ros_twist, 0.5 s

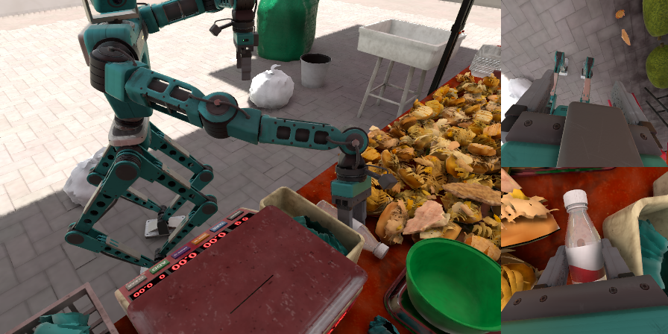R 574 -593 733, 1 -44 -90, -81 -53 25, 52. L 408 -40 911, 0 0 -100, 0 -100 0, 94. Camera 259 -1013 1289, 14 77 -62, 98 -17 0

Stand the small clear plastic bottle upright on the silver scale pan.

right_twist: {linear: {x: 0.014, y: 0.010, z: 0.074}, angular: {x: 0.00, y: 0.00, z: 0.00}}
right_gripper: {position: 0.051}
left_twist: {linear: {x: 0.000, y: 0.000, z: 0.000}, angular: {x: 0.00, y: 0.00, z: 0.00}}
left_gripper: {position: 0.094}
